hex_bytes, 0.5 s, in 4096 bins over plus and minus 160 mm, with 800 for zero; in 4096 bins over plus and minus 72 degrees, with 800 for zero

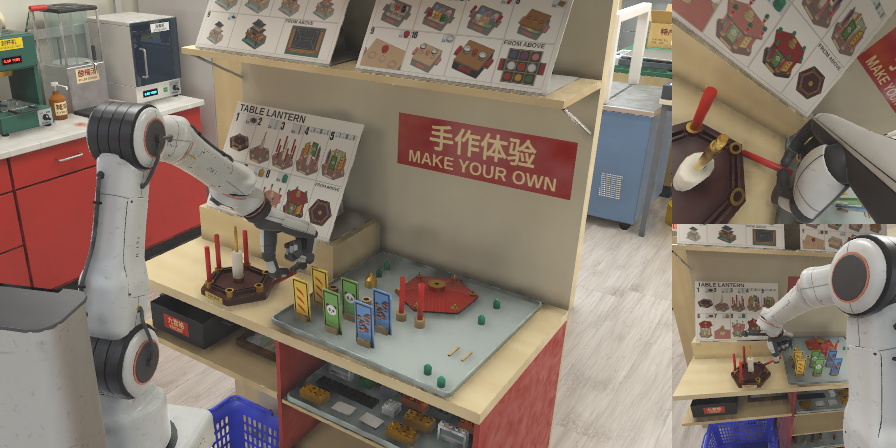R -106 776 1496, 9 99 -12, 77 1 63, 0, tips 25 53 154, 26 79 156, 10 63 90, -14 61 80, -31 60 72. Base. Camera 831, 0 39 92, 100 0 0

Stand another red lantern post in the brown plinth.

9F58613B680880D83BFFF800800800800800800800800800800800800800800800800800800
